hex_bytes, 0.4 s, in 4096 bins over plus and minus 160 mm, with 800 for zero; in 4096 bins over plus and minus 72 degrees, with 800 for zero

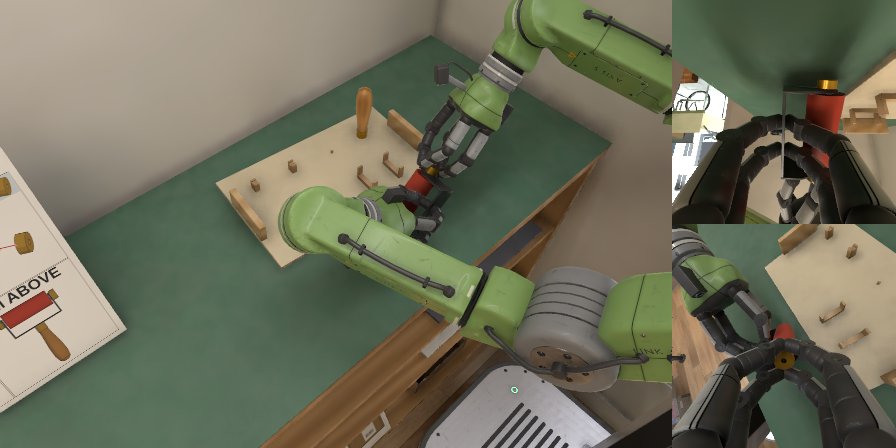R 164 598 572, -49 80 -34, -15 31 94, 0, tips 19 -4 146, 18 6 146, -18 5 146, -18 -5 145. L 148 649 507, 66 57 48, -58 -1 81, 0, tips 18 5 146, 18 -7 145, -18 -7 146, -18 5 146. Base. Camera 712, 1 80 60, 100 -1 0

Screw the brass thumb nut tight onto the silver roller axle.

8027FE804800800800E1180170285E80093888580094E8878006C9886800800800800800800FFF800800800800800800800800800800800800800800800
